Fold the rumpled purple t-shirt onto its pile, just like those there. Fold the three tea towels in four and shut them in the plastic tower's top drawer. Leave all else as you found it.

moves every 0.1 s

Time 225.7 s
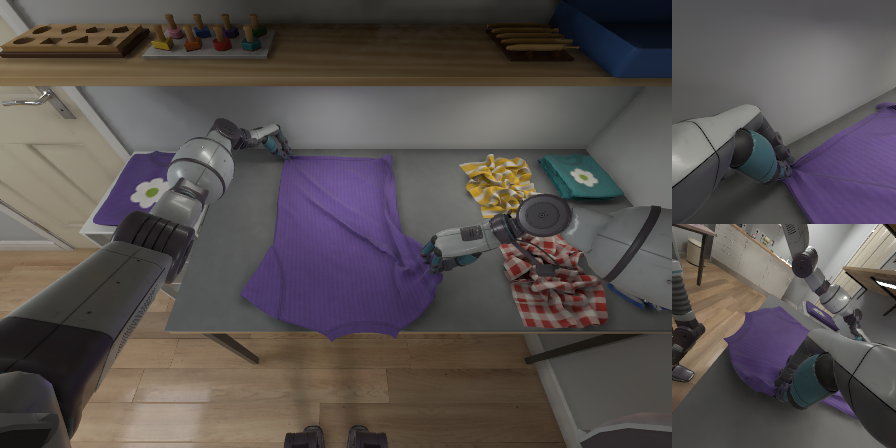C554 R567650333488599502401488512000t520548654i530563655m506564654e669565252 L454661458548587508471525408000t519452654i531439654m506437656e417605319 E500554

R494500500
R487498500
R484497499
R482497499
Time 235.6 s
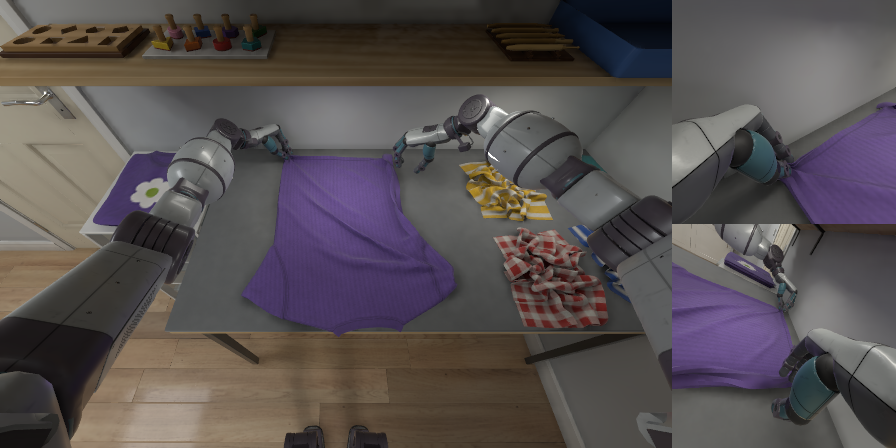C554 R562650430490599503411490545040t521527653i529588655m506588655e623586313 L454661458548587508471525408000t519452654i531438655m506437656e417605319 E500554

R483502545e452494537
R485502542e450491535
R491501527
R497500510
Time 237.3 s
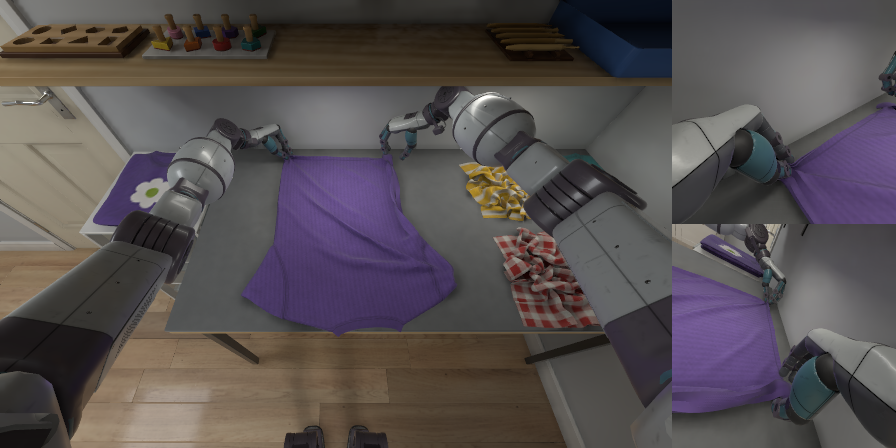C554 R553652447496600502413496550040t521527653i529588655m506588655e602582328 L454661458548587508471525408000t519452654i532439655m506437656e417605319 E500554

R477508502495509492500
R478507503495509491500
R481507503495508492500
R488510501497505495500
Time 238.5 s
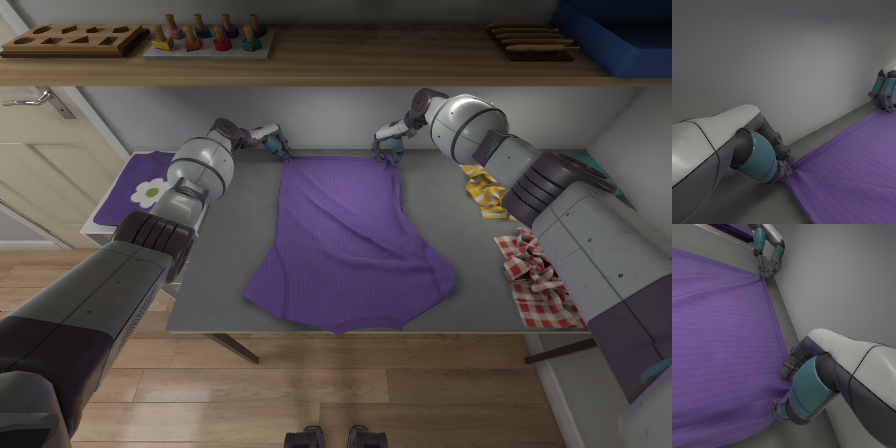C554 R550661447509599493422512561040t521527653i529588655m506588655e594581332 L454661458548587508471525408000t519452654i532439655m506437656e417605319 E500554

R517501500
R517500500
R516500500
R517500500
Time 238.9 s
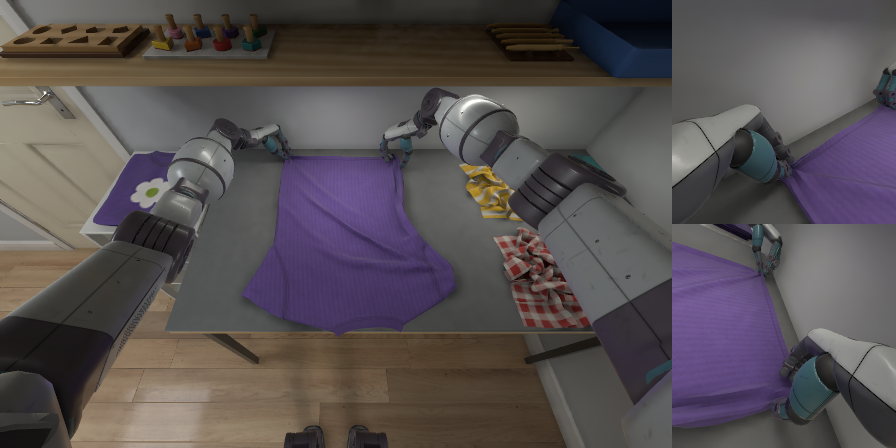C554 R557662447509599493422512561040t521527653i529588655m506588655e597581331 L454661458548587508471525408000t519452654i532439655m506437656e417605319 E500554

R517500500
R517500500
R517500500
R517500500
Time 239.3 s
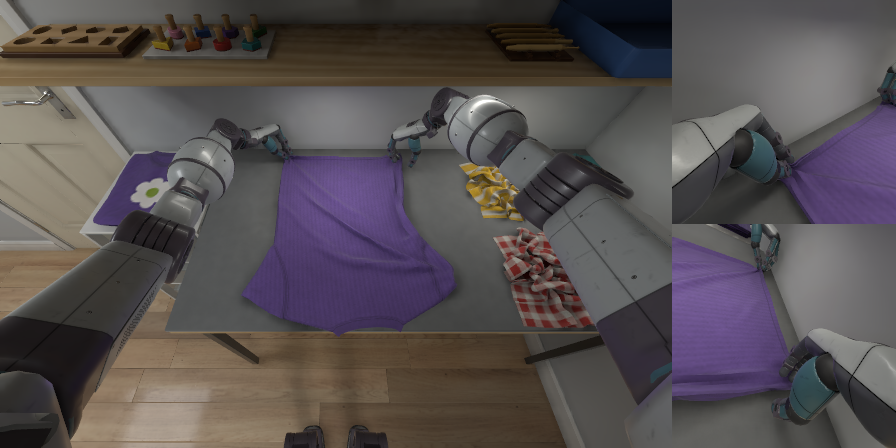C554 R564662447509599493422512561040t521527653i529588655m506588655e599580330 L454661458548587508471525408000t519452654i532439655m506437656e417605319 E500554

R517500500
R516500500
R517500500
R517500500
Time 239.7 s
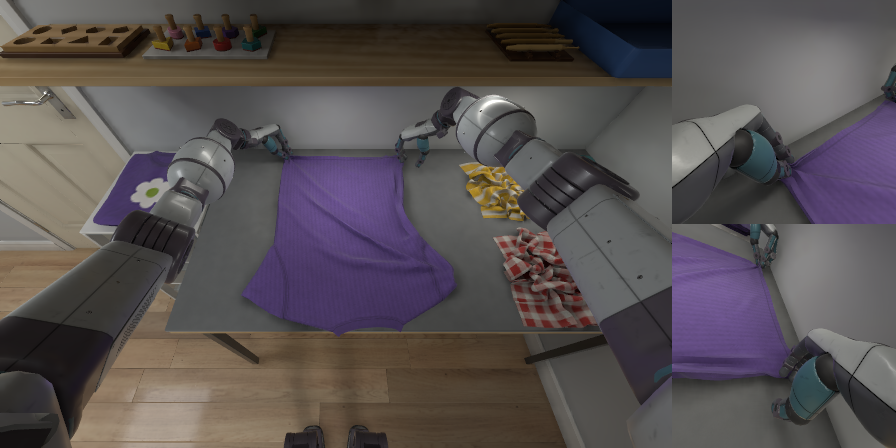C554 R571662447509599492422512561040t521527653i529588655m506588655e600580330 L454661458548587508471525408000t519452654i532439655m506437656e417605319 E500554

R517499500
R513492498e512494497
R511485496
R509481495
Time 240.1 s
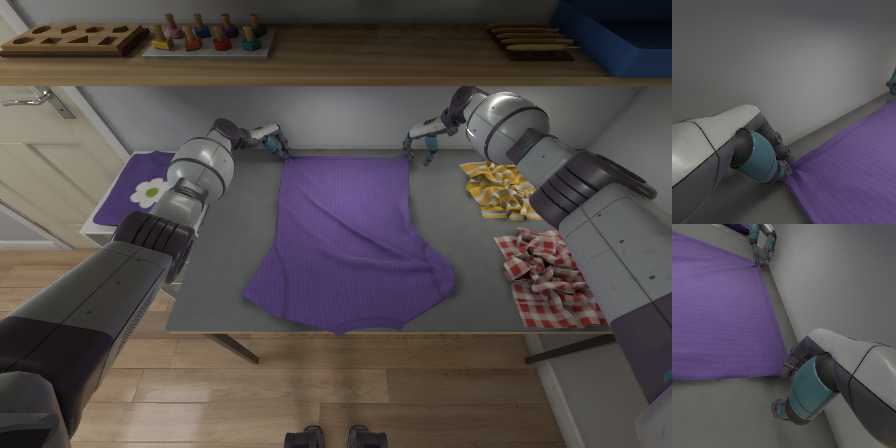C554 R577658446509599493422512561040t521527653i530588655m506588655e605578328 L454661458548587508471525408000t519452654i532439655m506437656e417605319 E500554

R508483495
R505489497
hold
hold
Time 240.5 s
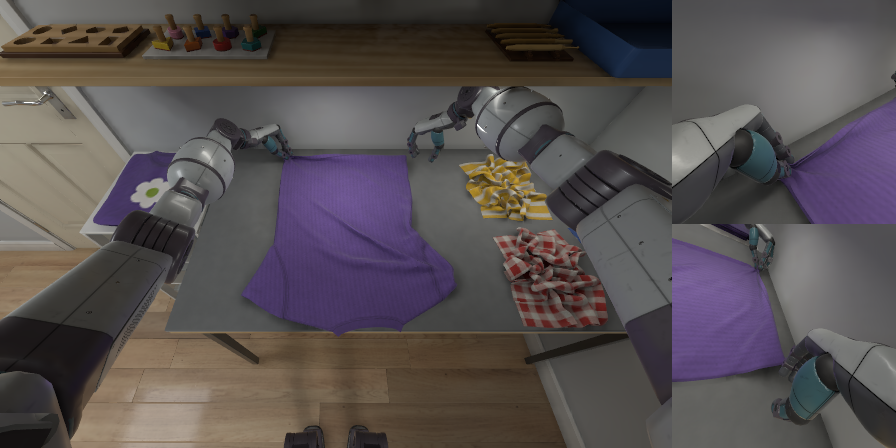C554 R580654445509599493422512561040t521527653i530588655m506588655e609577327 L454661458548587508471525408000t519452654i532439655m506437656e417605319 E500554

hold
hold
hold
hold
R501500499
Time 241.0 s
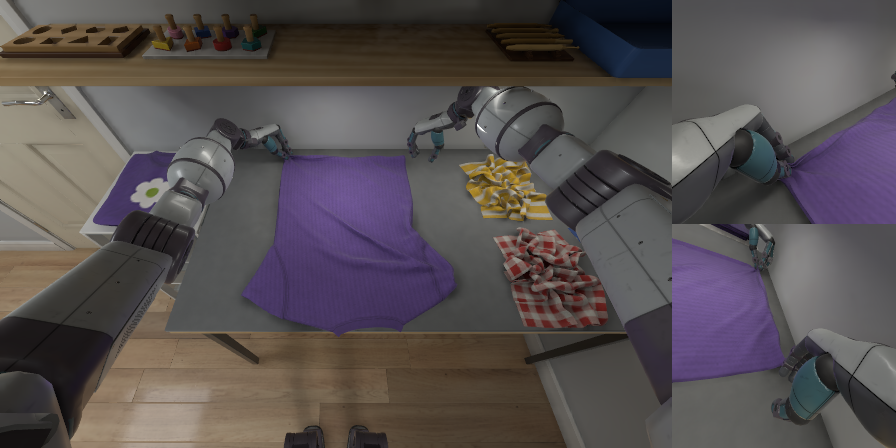C554 R580654445509599493422512561040t521527653i530588655m506588655e609577327 L454661458548587508471525408000t519452654i532439655m506437656e417605319 E500554

hold
hold
hold
L500499499
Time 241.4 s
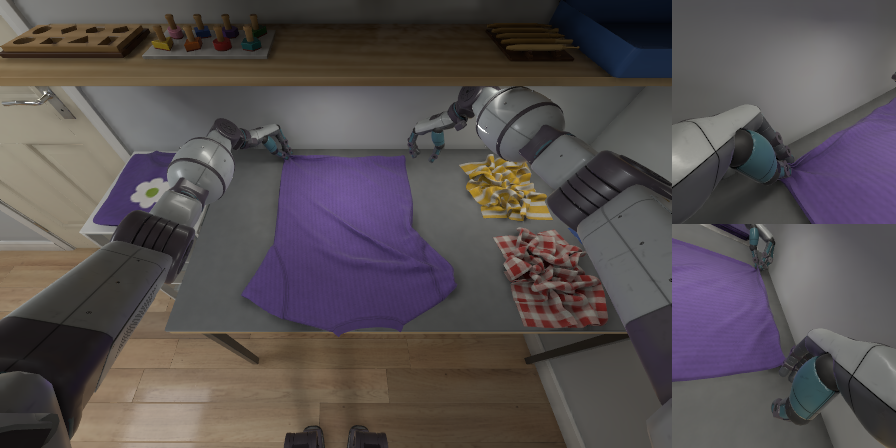C554 R580654445509599493422512561040t521527653i530588655m506588655e610577326 L454661458548587508471525408000t519452654i532439655m506437656e417605319 E500554

L500498497t504484495i498507497m500504497
Lt503500498i499492500m500491499
Lt503515499i499480501m500482499
Lt503519500i499477500m500485499
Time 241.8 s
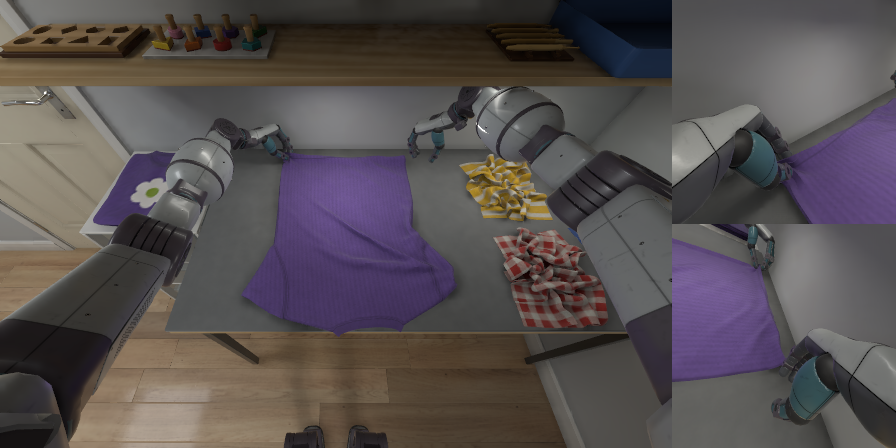C554 R580654445509599493422512561040t521527653i530588655m506588655e610577326 L454661457548587508471525408014t521459653i531426655m506424654e416606318 E500554

Lt501518500i499481499m500485500
Lt500508500i499492499
Lt500502500
hold
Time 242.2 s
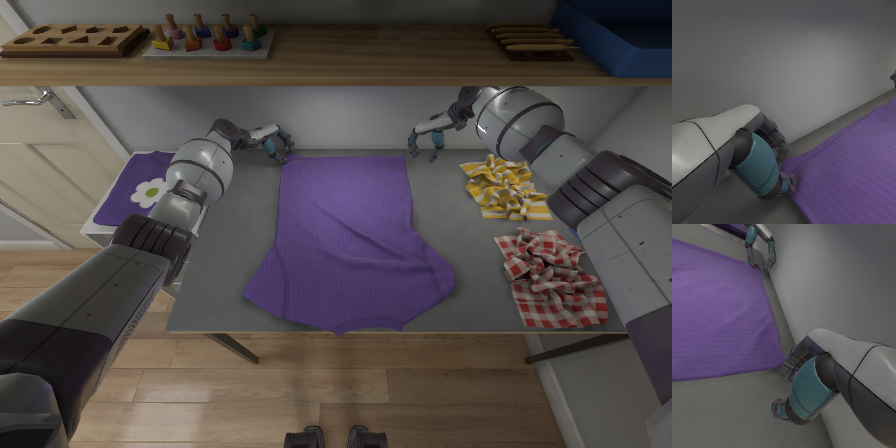C554 R580654445509599493422512561040t521527653i530588655m506588655e610577326 L454661457548587508471525408036t521470653i530413654m506415654e416606318 E500554

Lm500497500
Li500501500
R500500500
L500499501m499496501
L498494499500502505500
L497488498500505510500t500500501
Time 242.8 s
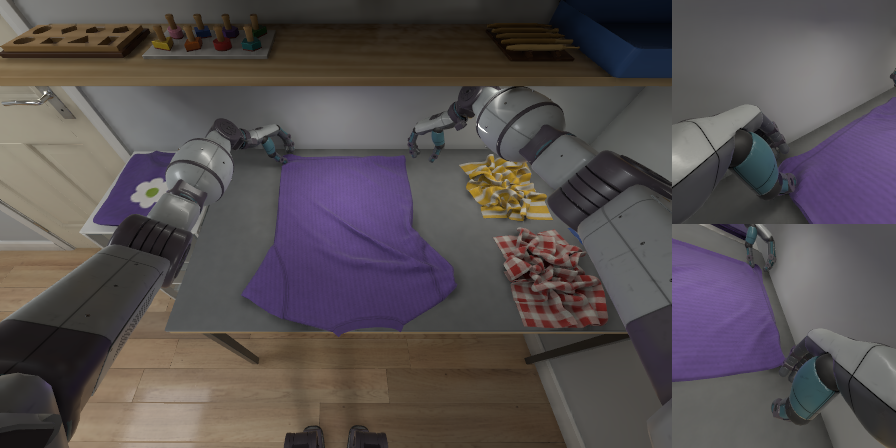C554 R580653445509599493422512561040t521527653i530588655m506588655e610577326 L453660456546589508470524408036t521470653i530414654m505413655e415606317 E500554

L496484497500507512500
L495485496500507512500
L495486495500507512500m501501500
L496486496500507511500t500500499m501502499
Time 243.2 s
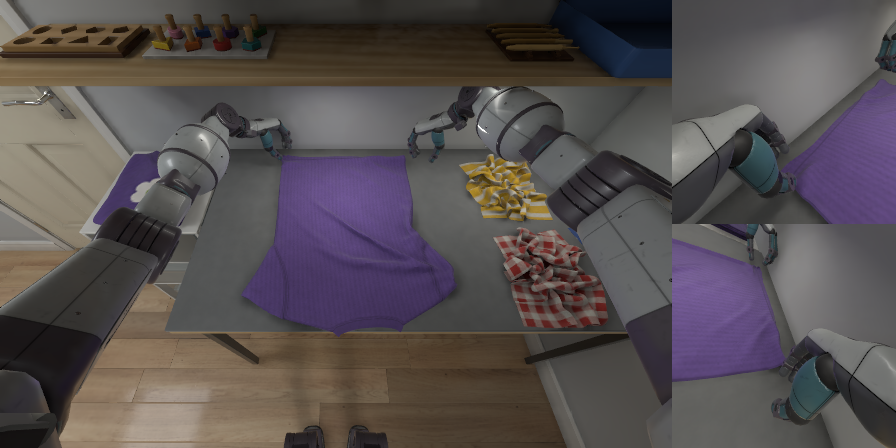C554 R580654445509599492422512561040t521527653i530588655m506588655e610577326 L451654455530595505457518411037t521470654i530414654m505412655e410602319 E500554

L497491498
L499498499499502502500m500501500
hold
L501499501500500500500
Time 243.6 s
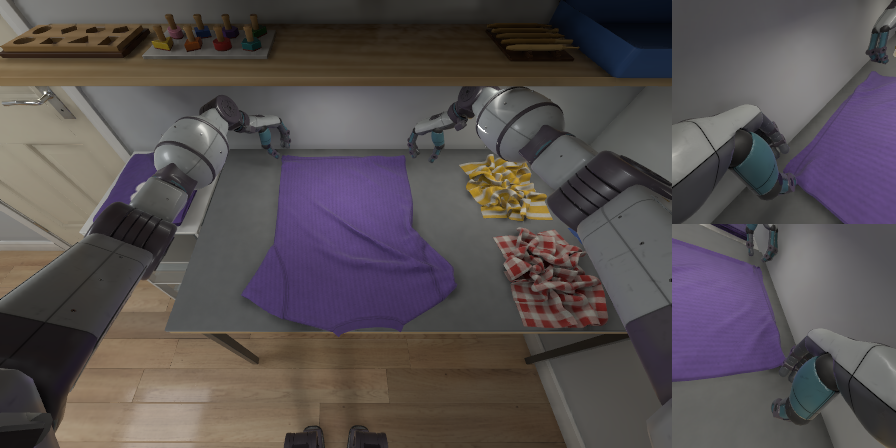C554 R580654445509599492422512561040t521527653i530588655m506588655e610577326 L450653454525597503452515413036t521470653i530414654m506413655e409600319 E500554

hold
R500499500 L500499500
R500498501 L500497500e495500500
R500497501e508502500 L500497501e492504500
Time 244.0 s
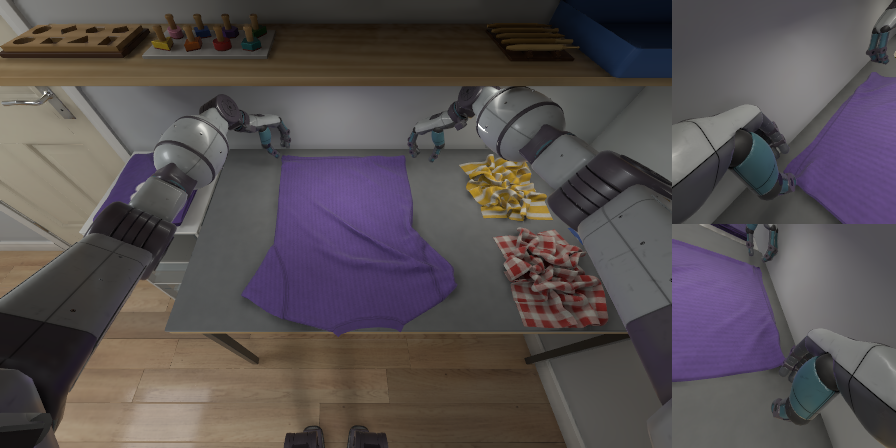C554 R580653445509599493422512561040t521527653i530588655m506588655e610576326 L450652454525597503453515413036t521470653i530414654m506413655e409600319 E500554

Re513506499 Le491511500
Re516510499 L500500500e490516500
Re516512499 L500496501501500500500e488518501
Re517514500 Le487519502
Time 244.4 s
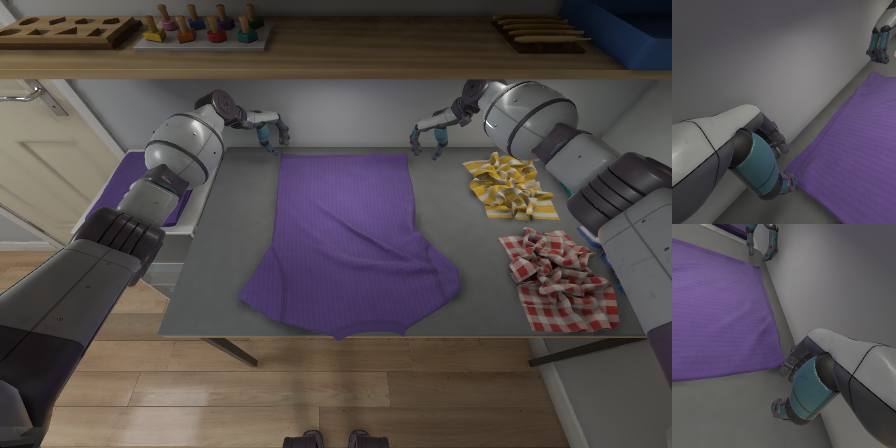C554 R580647441510599493422512561040t521527653i530588655m506588655e616574322 L450645450524597503453515413036t521470653i530414654m506413655e405600315 E500554

Re516516500 L499498500e488521503
R500498500500500500500e515516500 Le490522504
R500498501e513515501 L500498501e491520504
Re511515501 Le492519504
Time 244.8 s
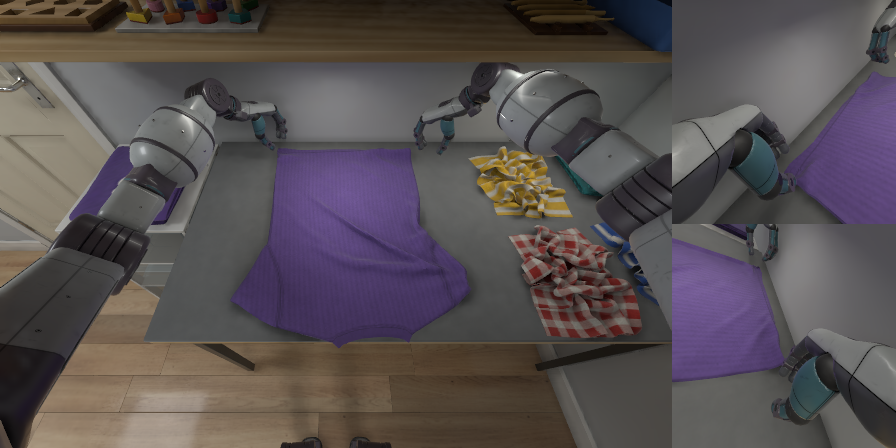C554 R580636435510599493422512562040t521527653i530588655m506588655e622570317 L450635445524597504453515413036t521470653i530414654m506413655e400598311 E500554

R500500499e510515501 L500500500e493518504
Re508514502 Le494517504
R500500500e506513502 L500501500e495515504
R499501500e504510502 Le496512504
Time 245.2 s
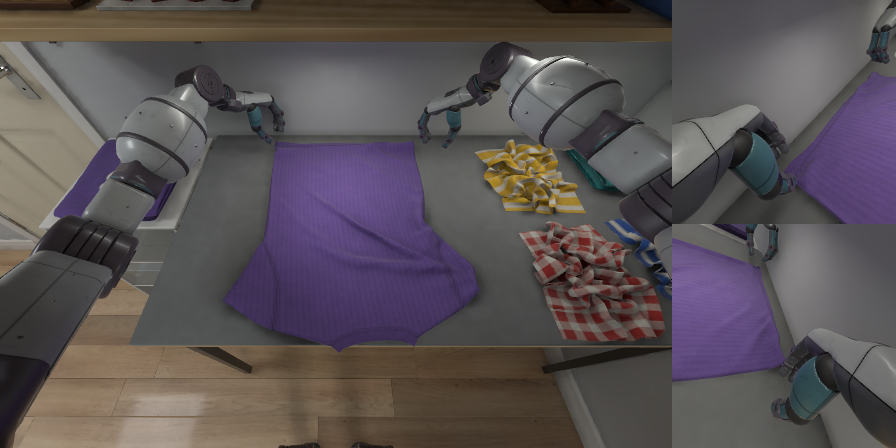C554 R580627432510599493422512562040t521527653i530588655m506588655e626567314 L450626441524597504453515413036t521470653i530414654m506413655e397596309 E500554

Re503507502 Le497508503
R500501500 L500501500
Re501503501 Le500503501
hold
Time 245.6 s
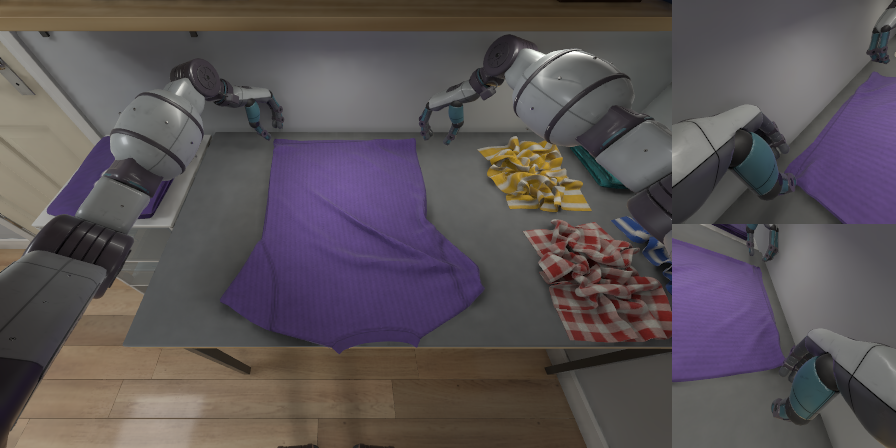C554 R580623431509599493422512562040t521527653i530588655m506588655e627566313 L450622440524597504453516413036t521470653i530414654m506413655e396595309 E500554

L500502499499500500500
hold
L500501500
Rt500501500i500498500m500499500
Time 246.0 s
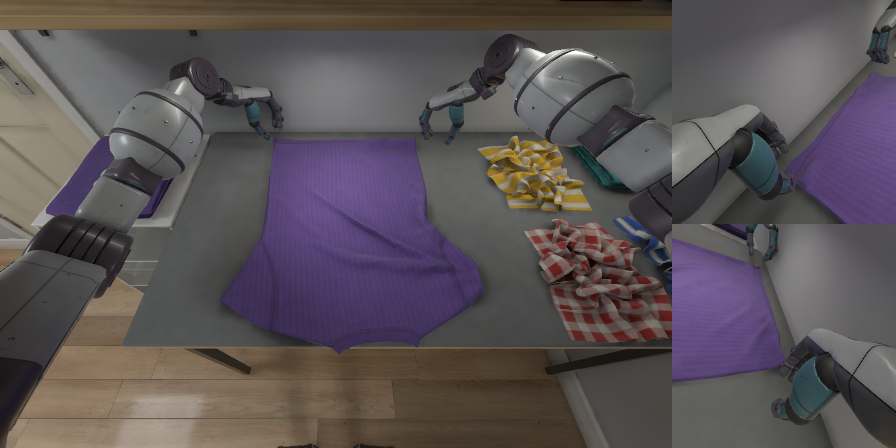C554 R580623430509599493422512562040t521527653i530588655m506588655e627566313 L450622440524597503453515413036t521470653i530414654m506413655e396595309 E500554

R496501501500498501500 L501501499501505501500
R491500503501495503500t500506499i500496499m500498499 L502501498502512503500
R488500505502493504500t500502500i500499500m500499500 L503501498502515504500
R487501505502492504500 L503501498502516504500
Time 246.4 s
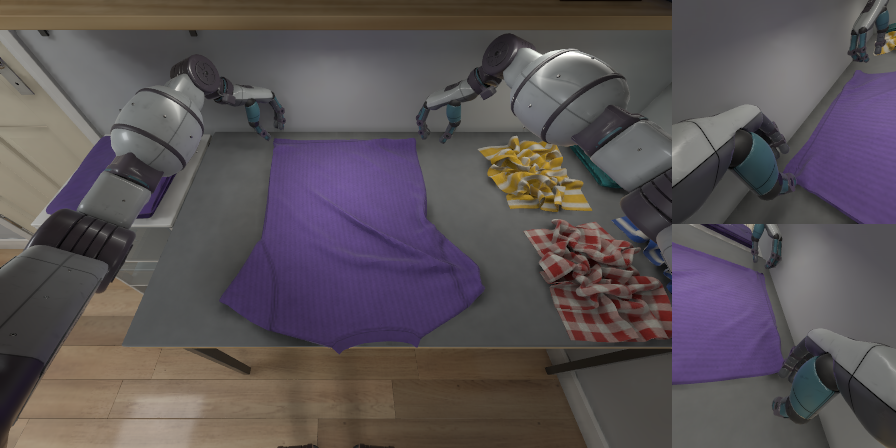C554 R577623432506600495418508557034t521531653i529585654m506586654e625567314 L451622439521598502441515421036t521470653i530414654m506413655e398593311 E500554

R487501505502492504500 L503501498502517504500
R487500504502492504500 L503501498502517504500
R487500504502492504500 L503501498502516504500
R487500505502492504500 L503500498502516504500
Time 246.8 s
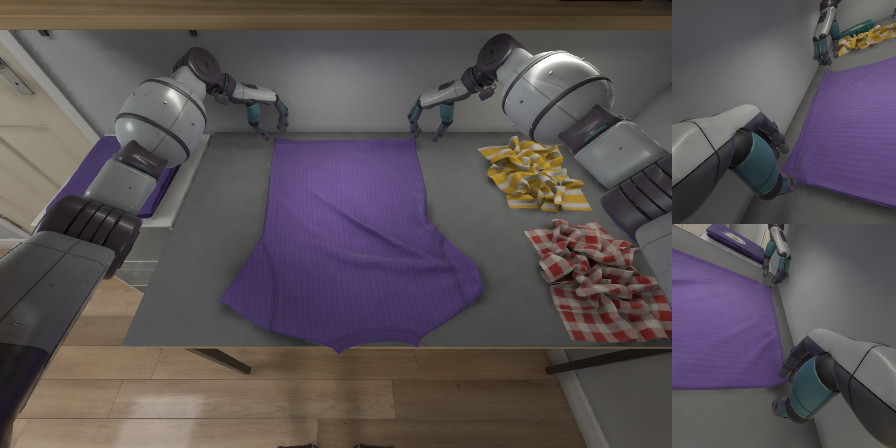C554 R571623433501600498412501547036t521530653i529586655m506586655e620568317 L452623438516599501422513438036t521470653i530414654m506413655e401589315 E500554

R488500505502492504500 L503501497502516504500
R487500505502492504500 L503500498502516504500
R488500505503493504500 L503501497502516504500
R487500505503493504500 L503500498502516504500
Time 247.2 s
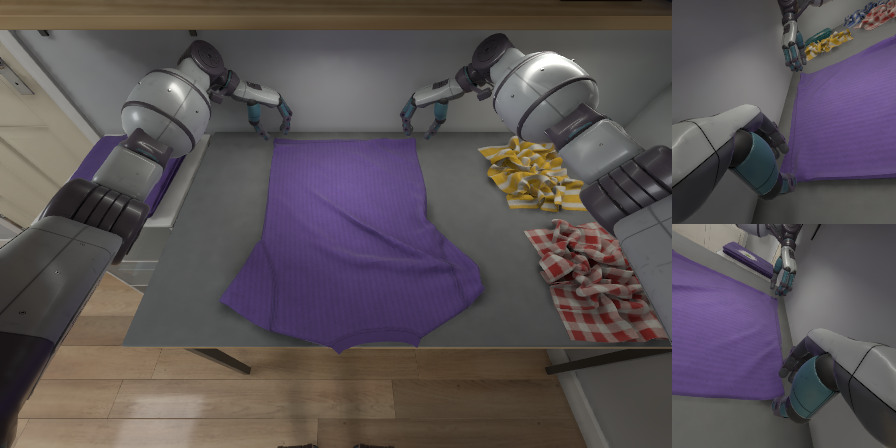C554 R565623436495600502407494536036t521530653i529586655m506586655e614570320 L453623437510599502409510459036t521470653i530414654m506413655e405585320 E500554

R492501503501494502500 L502501498501511503500
R496500501 L501500499501505501500
R499499500500500500500 L500500500500501500500
hold
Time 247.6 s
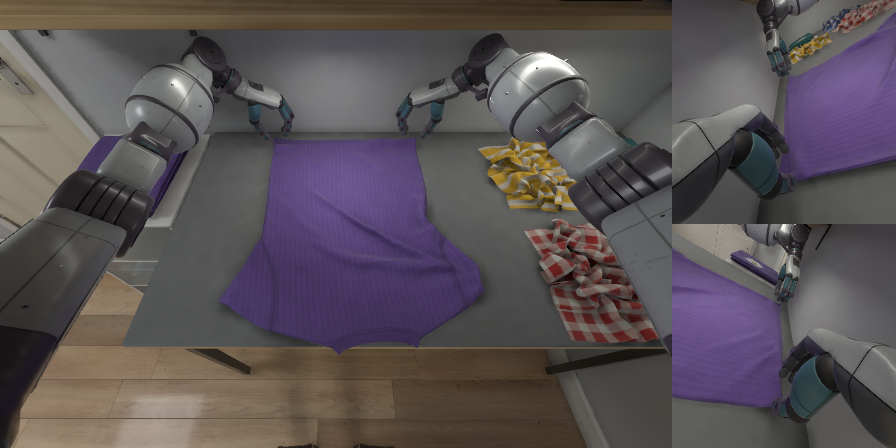C554 R563623436493600502405492531036t521530653i529586655m506586655e611570321 L453623436508600503405508469036t521470653i530414654m506413655e407583321 E500554

R501500500
R500507499 L500506499
R498514497 L501514499
R497518495 L502519499
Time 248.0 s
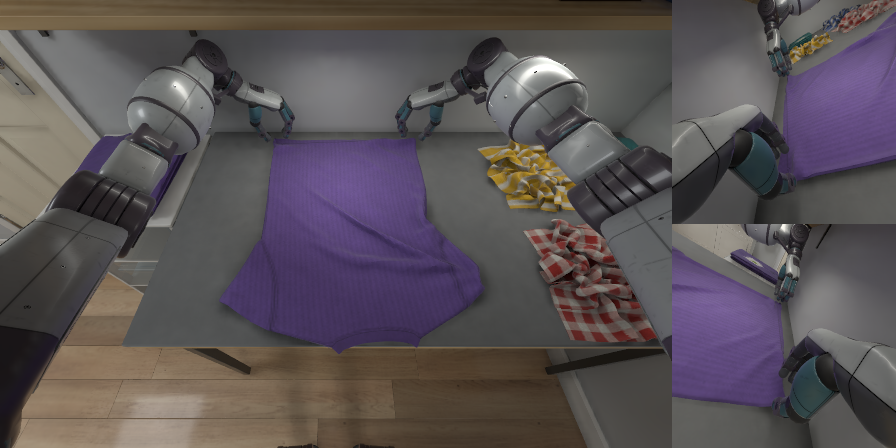C554 R563626436493600502405492531036t521530653i529586655m506586655e611571321 L454626436508600502405508469036t521470653i530414654m506413655e408584321 E500554

R497518495e503507496 L502519499
R498516496 L501515499
R499511498 L500511499
R500507500 L500507500
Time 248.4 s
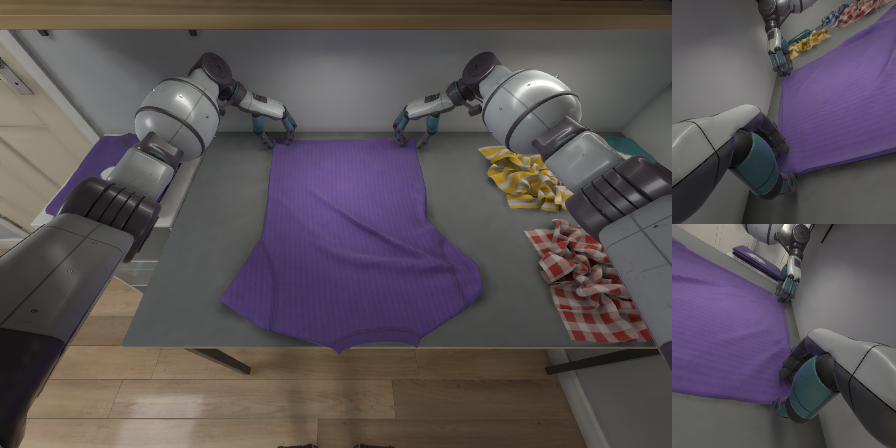C554 R562632434493600502405492531036t521530653i529586655m506586655e612574320 L454632436508600502405508469036t521470653i530414654m506413655e409586321 E500554

R500507500 L500507500
R500505500 L500507500
hold
Lt500501501
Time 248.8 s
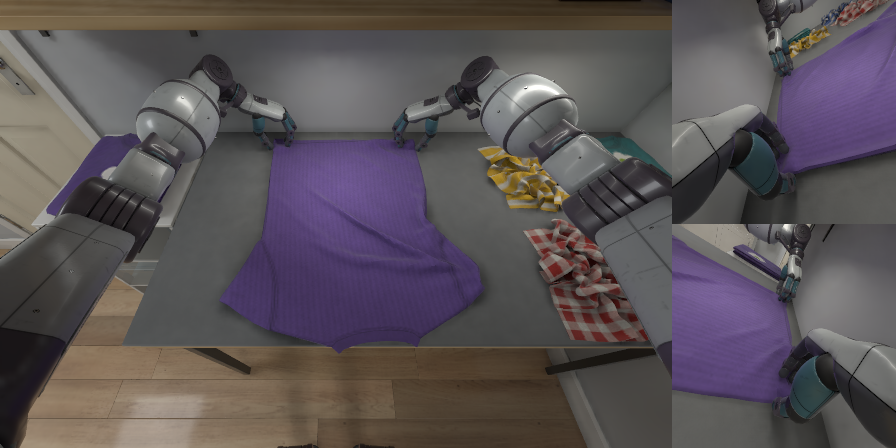C554 R562634435492600502405492531036t521530653i529586655m506586655e611575320 L454633436507600502405507468036t521470653i530414654m506413655e409586321 E500554

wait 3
R500502501
R500502502
Lt500502501
hold
hold
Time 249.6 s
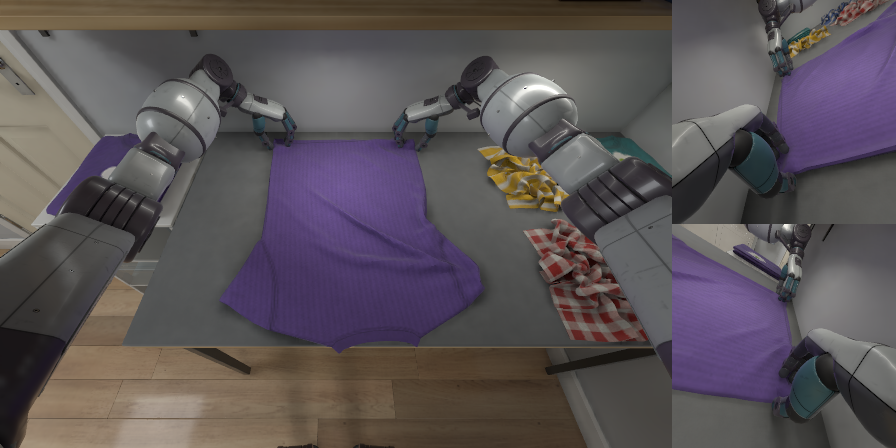C554 R562634435493600502405492531036t522530653i529586655m505586655e611575320 L454632436507600502405507468035t521470654i530414654m506413655e409586321 E500554

Rm499500500
R500503501 L500506500
R500505501 L500505500
R500506501t499499500 L500504500t500503500
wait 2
R500506501m501500500
hold
Rt499501501i500497500m501497500 Lt501498500i500501500m500503500
Rt499504501i500494500m500495500 Lt501495500i500504500m500505500
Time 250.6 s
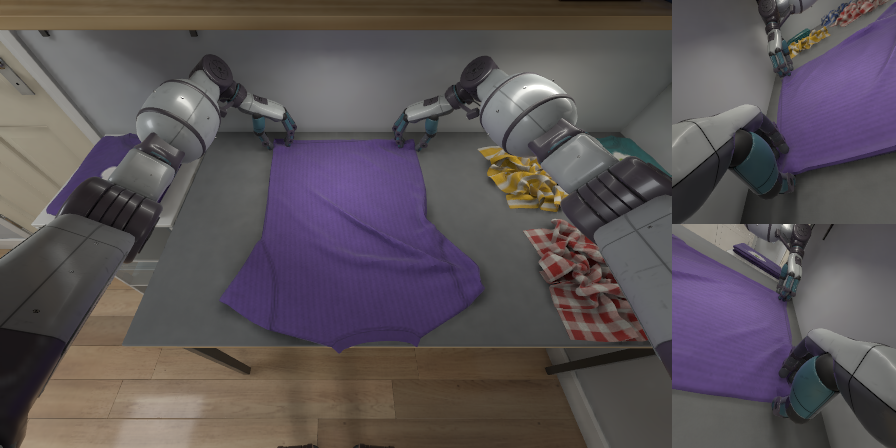C554 R562634435493600502405493532035t522530653i529585655m506586655e611575320 L454632436507600502405508469035t521470653i530414654m506414655e409586321 E500554

Rt499504500i500494500m500495500 Lm500505500
Rt499506500i500494500m500495500 Lt500495500i500504500m500505500
Rt499507500i500494500m500495500 Lt500495500i500504501m500505500
Ri500494500m500495500 Lt500495500m500505500
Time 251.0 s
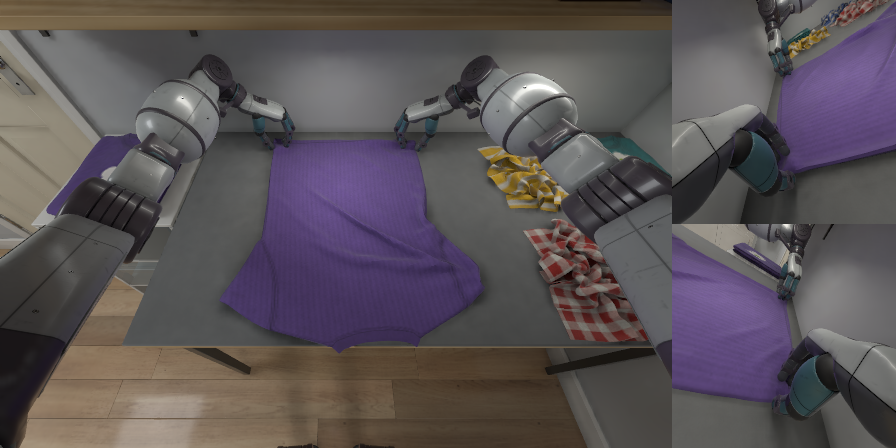C554 R562634435493600502405493532025t522533654i529577655m506579655e611574321 L454632436507600502405508469025t521466654i529419655m506421655e409586321 E500554

Rt499508499i500493500m500494500 Lt500494500i500505500m500505500
Rt499509499i500493500m500494500 Lt500494500i500507500m500505500
Rt500509499i500493500m500494500 Lt500494500i500507500m500505500
Rt500508499i500493499m500494499 Lt500493500i500506500m500506500
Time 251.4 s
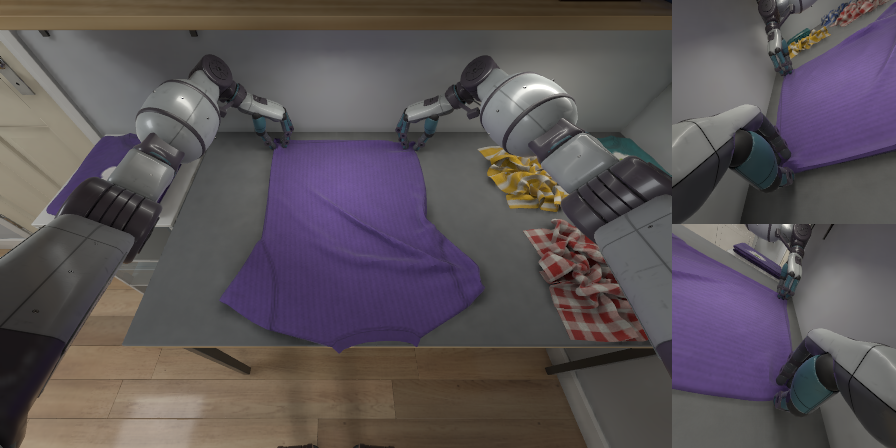C554 R562634435493600502405493531012t521539654i529569655m506572655e611574321 L454632436507600502405508468014t521461654i529426655m506427655e409586321 E500554

Rt500508499i500492499m500494499 Lt500493499i500507499m500506499
Ri500493499m500494499 Lt500492499i500507499m500506499
Rt500507499m500495500 Lt500493499i500506500m500505500
Rt500507499m500495500 Li500505500m500504500
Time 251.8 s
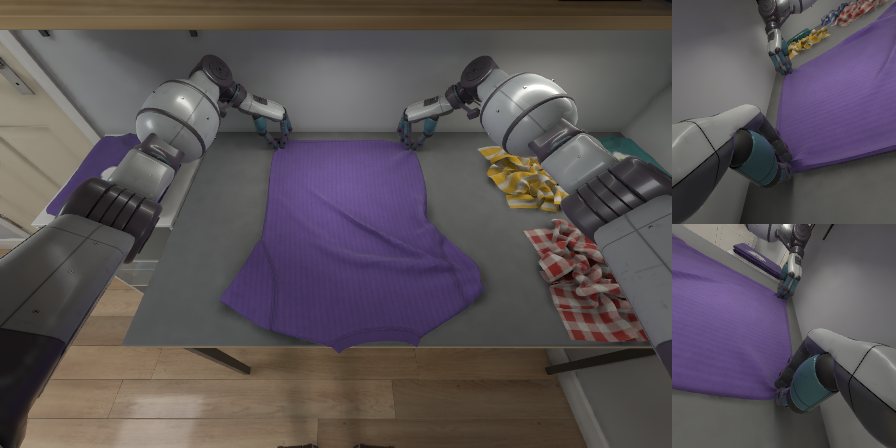C554 R562634435493600502405493531001t522543654i530563655m506566655e611575320 L454633436507600502405508468000t521454654i530433655m506434654e409586321 E500554

Rm500495500 Lt500494500i500506499m500505500
Rt500508499m500495499
Rt501512497i500492497m500496498 Lt501488496i500510497m500504498
Rt503526490i499483493m501492495 Lt503472489i499521492m501510495
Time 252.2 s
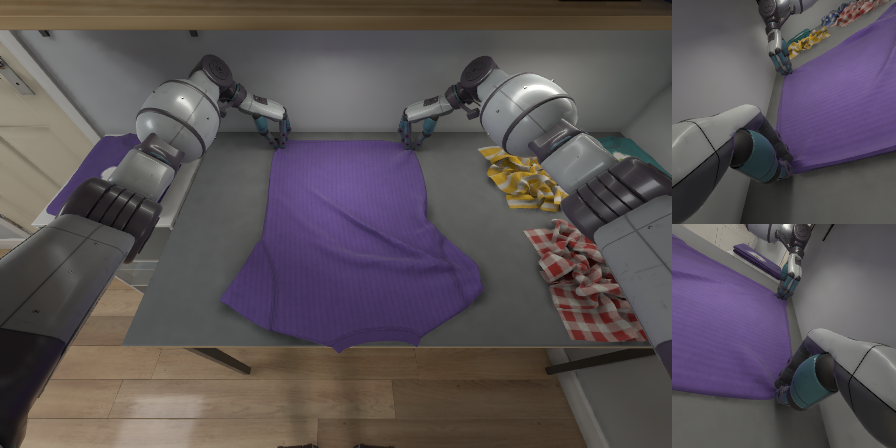C554 R562634435493600502405492531000t521545654i530563655m506563655e611575320 L454632436508600502405508468000t521453655i530434656m506437655e409586321 E500554

Rt505539482i498474487m501488493 Lt505459481i498530486m501514492
Rt505540481i498473487m501488494 Lt505458480i497529486m501514492
L500503501i496527487
Lm503512494
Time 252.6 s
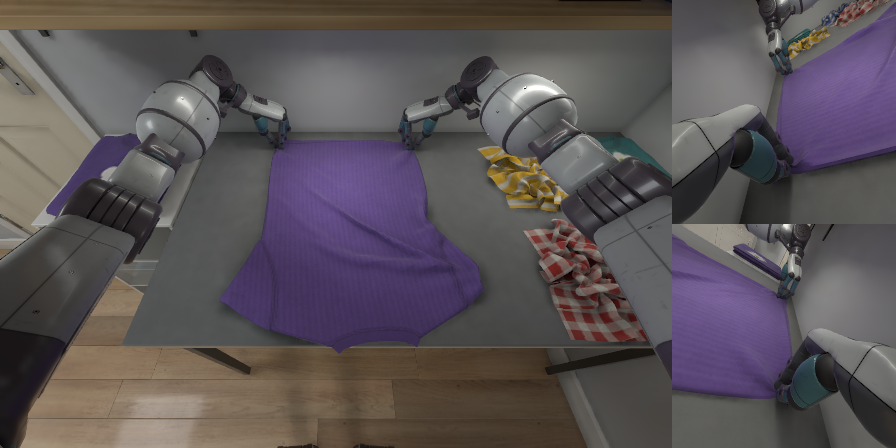C554 R562634435493600502405492531000t520547653i530558654m506560653e611575320 L454633436508600502405508468000t518451653i530438655m503439654e409587321 E500554

hold
hold
hold
Li498527487
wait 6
R498499501 L502497501
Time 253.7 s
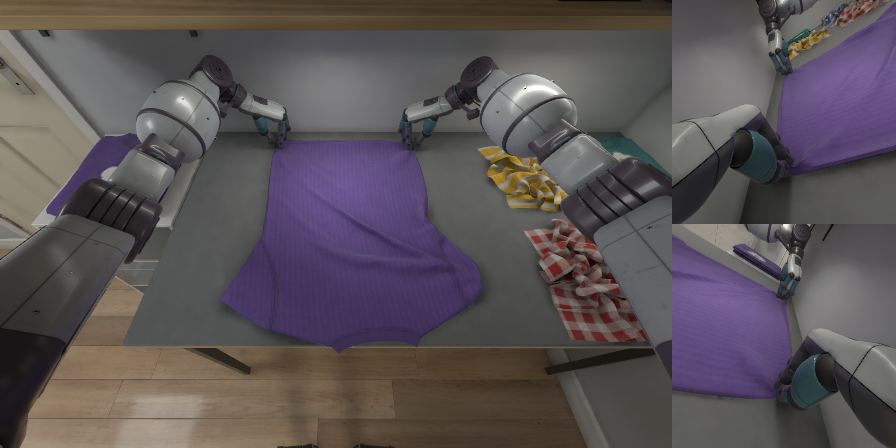C554 R562634435493600502405492532000t520547653i530558653m506560653e611575320 L454633436508600502405508468000t517451653i530439654m503439654e409587321 E500554

R495493501 L505491501
R493487501 L506486501
R494484501 L506485500
R493484500 L507486499e498495502
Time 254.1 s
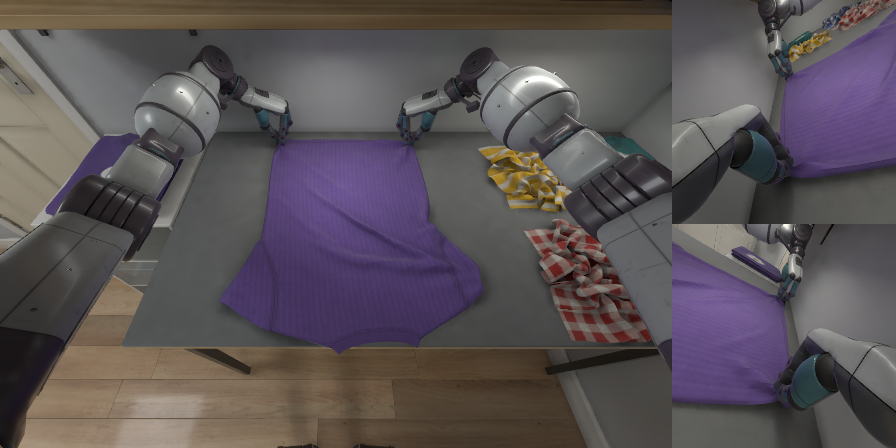C554 R559628435493600502405492531000t520547653i530558653m506560653e611573320 L457627436508600502405508469000t517450653i530440654m503439655e409585321 E500554

R492487500 L509488500e498495502
R490490500 L510490501
R487491501 L512491501
R485492501e497494503 L515492500
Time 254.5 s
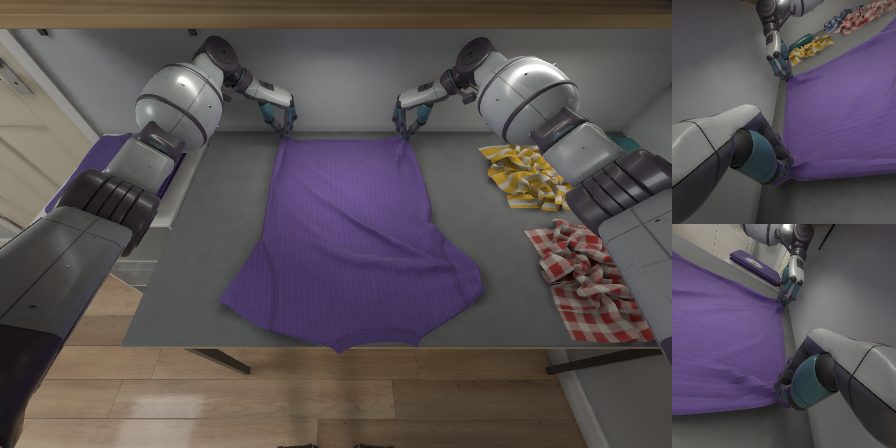C554 R554624435493600502405492531000t520547653i530558653m506560653e611572321 L461622436508600502405508468000t517450653i530440654m503439655e409583322 E500554

R484493500 L516493499
R484493500 L516493499
R484494499 L516494500
R484494500 L516495501
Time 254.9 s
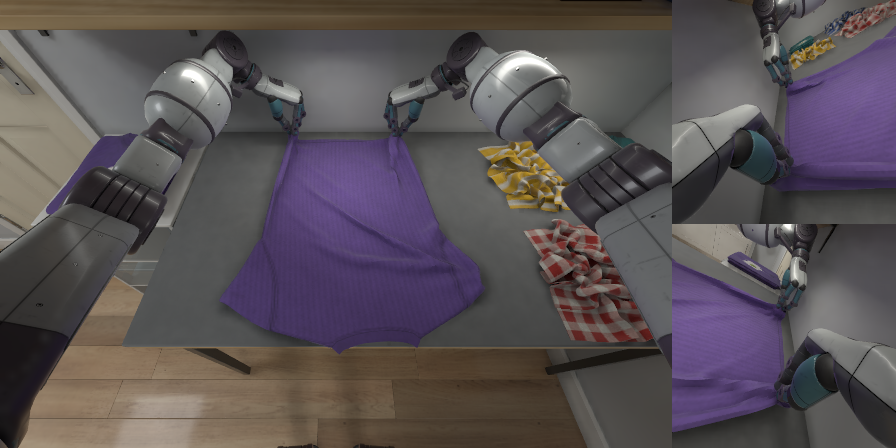C554 R548621435493600502405492531000t520547653i530558653m506560653e610571322 L468620436508600502405508469000t517450653i530440654m503439655e412583323 E500554

R484496500 L516496500
R483500500501500502500 L516499499501500498500
R483502500502500504500 L517502500502500496500
R484505500502500506500 L517505500502500495500
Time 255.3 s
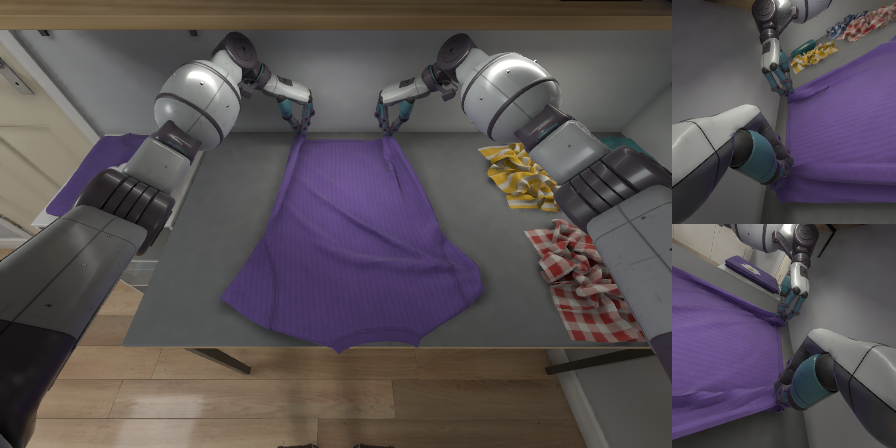C554 R540621435489599504406488531000t520547653i530558653m506560653e608572323 L476619436511599504406512469000t517450653i530440654m503439655e415585323 E500554

R484506500502500506500 L516506500502500494500
R485508499501500505500 L515507500502500494500
R485507499501500505500 L514508499501500495500
R486507500 L514508499501500497500
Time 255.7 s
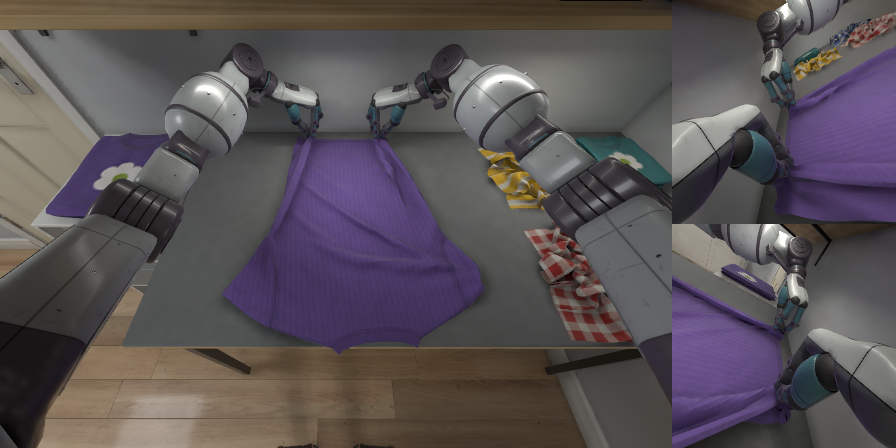C554 R534624435482598506407481531000t520547653i530558653m506560653e606577322 L482622436518598506407519469000t517450653i530440654m503439655e417589322 E500554

R488510500501500501500e496504501 L513509500
R489510500 L511509500
R491509500 L509510500
R490509500 L510509500
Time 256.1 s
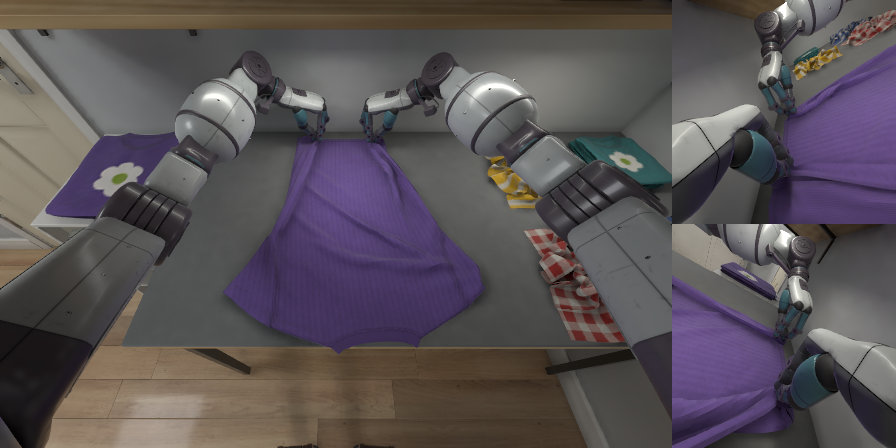C554 R529627435482598506407481531000t520547653i530558653m506560653e603578322 L487626436519598506407520469000t517450653i530440654m503439655e420591322 E500554

R491509500 L509509500
R494506500 L506506500
hold
hold
hold
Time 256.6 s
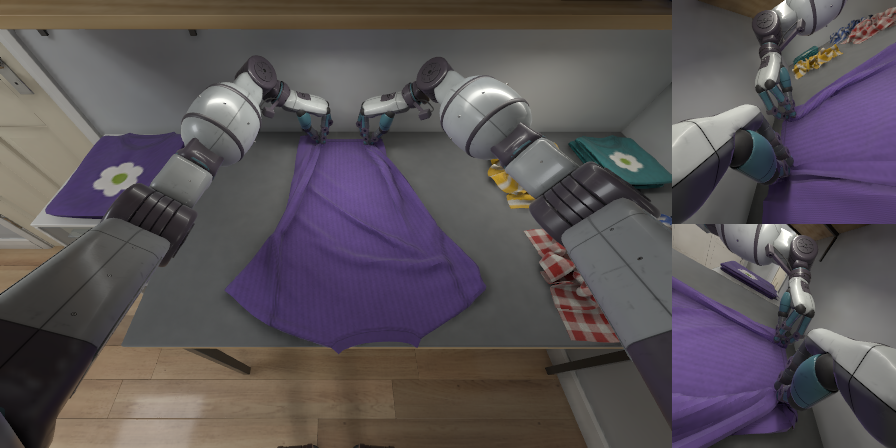C554 R527629435482598506407481531000t520547653i530558653m506560653e602579322 L489628436519598506407520469000t517451653i530440654m503439655e422591322 E500554

hold
L500500500
hold
R499500500
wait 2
R500500500
hold
R499500500t506534485i498482491m501492495 L501501500t508465484i498520490m504510494
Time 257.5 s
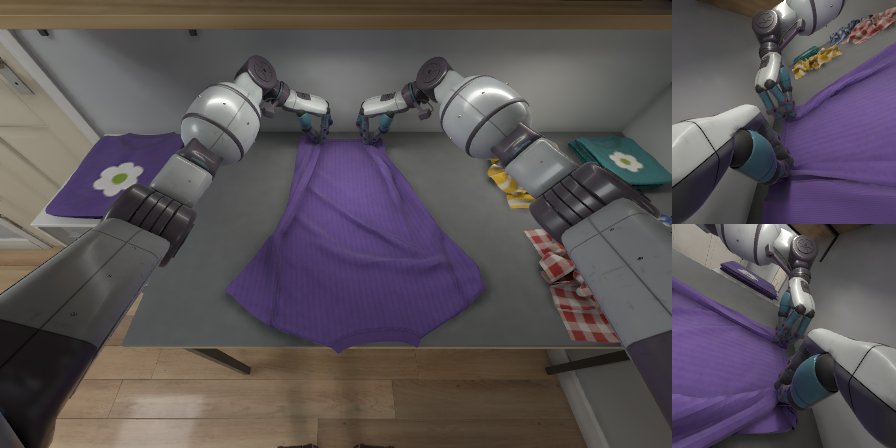C554 R527629435482598506407481531000t520547653i530558653m506560653e602579322 L489628436519598506407520469000t517451653i530440654m503439655e422591322 E500554

R497501500t503515494i499498498m500505499 L504502500t506485493i499502498m503498497
R496502500t501491500i500517502m500515500 L505502500t504509499i500483501m501486499
Rt501482501i501525502m501520501 Lt503518500i499477500m500484499
Rt502479501i500520501m501520501 Lt504521501i500479499m500481500
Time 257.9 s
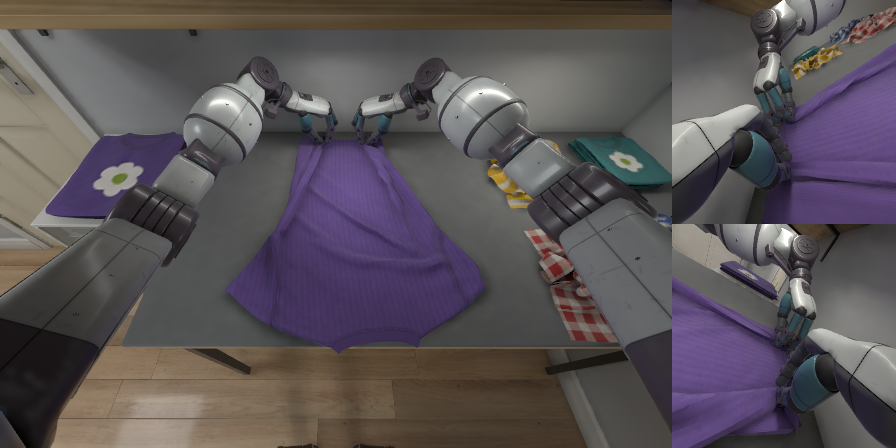C554 R526630435481598506407480531011t521542653i530572655m506574653e601580323 L490628436519598506407520469010t521457652i530426654m505426653e423592322 E500554

R500500500t501489500i500512500m500511501 Lt501513501i500488500m501489501
Rt500498500m500503501 Lt500504501i500497501
Rt500501500 Lm500500501
Rm500499500 Lt500499500i500501500
hold
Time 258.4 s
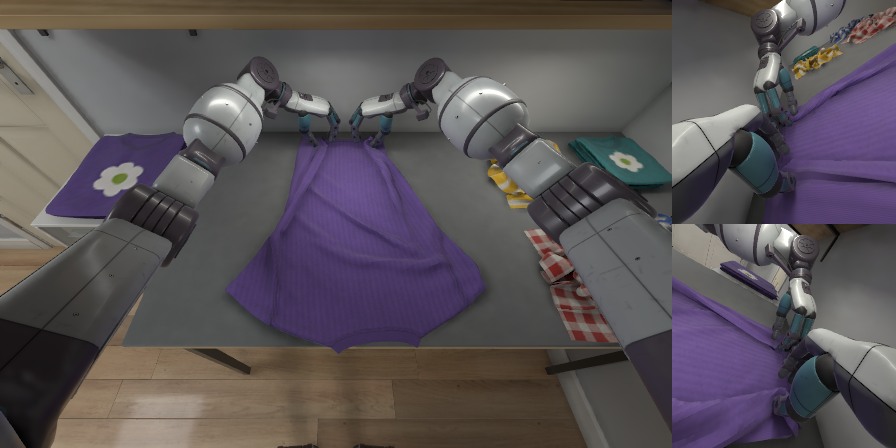C554 R526630435481598506407480531032t521532653i530584655m506584654e601580323 L490628436519598506407520469033t521469653i530416655m506416655e423592322 E500554

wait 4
R501493498t500497500i500503500m500503500 L499494498t500503500i500496500m500496500
R502486497t500496500i500504500m500504500 L498487497t500504500
R502482496 L498483496
R501483495 L498484495
